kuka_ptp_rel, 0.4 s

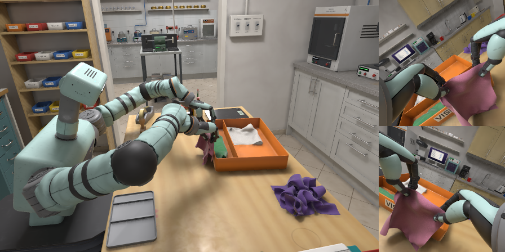R joints 131 58 -89 109 -135 68 -92, 601 -3 1029, 23 43 -87, 97 -9 22, 0, tips 12 31 106, 14 44 106, 4 42 106. L joints 111 65 -61 107 93 -84 95, 611 85 1043, 19 -26 -95, -97 9 -22, 0, tips 14 -34 103, 17 -47 105, 4 -46 105. Torso joints 116. Base. Camera 430 -789 1448, 11 90 -41, 99 -13 -3

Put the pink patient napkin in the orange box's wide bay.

R: PTP_REL {A1 -3.30, A2 -3.41, A3 -0.87, A4 -8.43, A5 -0.05, A6 -4.27, A7 -3.04}
L: PTP_REL {A1 -3.08, A2 -4.80, A3 0.03, A4 -9.36, A5 -4.99, A6 5.12, A7 -7.45}
